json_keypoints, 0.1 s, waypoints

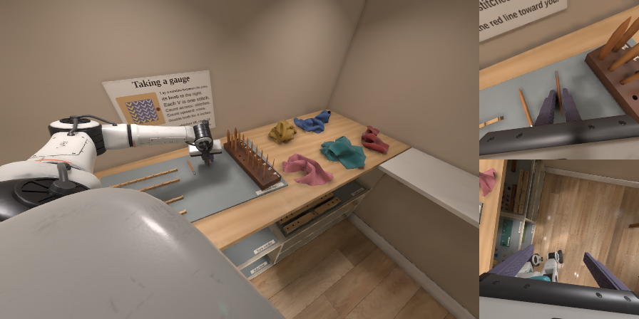R 274 -280 331, 15 4 -99, -29 -95 -8, 128. L 468 570 25, 30 40 -86, 80 -60 0, 20. Base. Head 42 41. Camera 132 56 545, 56 51 -66, 67 -74 0
{"right": {"points": [256.6, -284.2, 449.4, 295.9, -209.5, 336.5, 252.5, -350.5, 325.1]}, "left": {"points": [431.8, 522.0, 129.2, 483.9, 558.1, 25.4, 452.1, 582.0, 25.4]}, "base": [0.0, 0.0, 0.000], "head": [0.740, 0.719]}

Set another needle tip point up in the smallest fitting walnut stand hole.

{"right": {"points": [257.5, -283.7, 449.7, 295.8, -209.4, 336.2, 253.3, -350.8, 325.8]}, "left": {"points": [430.9, 522.4, 128.0, 476.0, 564.0, 24.4, 460.1, 576.2, 24.3]}, "head": [0.738, 0.720]}
